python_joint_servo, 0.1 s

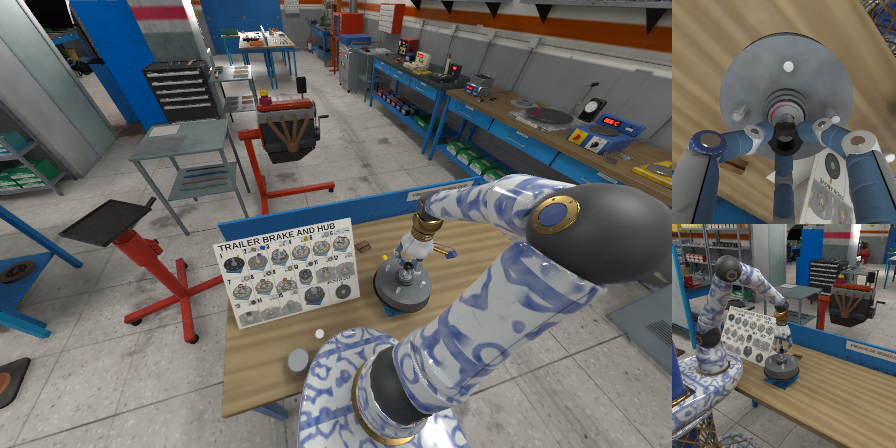R joints 89 23 63 125 -29 48 -114, 351 -202 1008, 0 0 -100, -27 96 0, 23, tips 0 -19 146, 18 11 146, -17 9 146. Torso joints 590. Base. Head -15 46. Camera 18 130 1616, 67 -18 -72, -26 -97 0
arm.servo_j([1.551, 0.404, 1.098, 2.180, -0.498, 0.833, -1.982])
arm.gripper.move(0.023)
arm.move_thumb(0.000, -0.019, 0.146)
arm.move_index(0.018, 0.011, 0.146)
arm.move_middle(-0.017, 0.009, 0.146)
torso.move(0.590)
base.move(0.000, 0.000, 0.000)
head.move(-0.260, 0.799)

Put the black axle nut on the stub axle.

arm.servo_j([1.541, 0.410, 1.088, 2.186, -0.508, 0.823, -1.972])
arm.gripper.move(0.008)
arm.move_thumb(0.000, -0.007, 0.140)
arm.move_index(0.002, 0.002, 0.137)
arm.move_middle(-0.001, 0.001, 0.138)
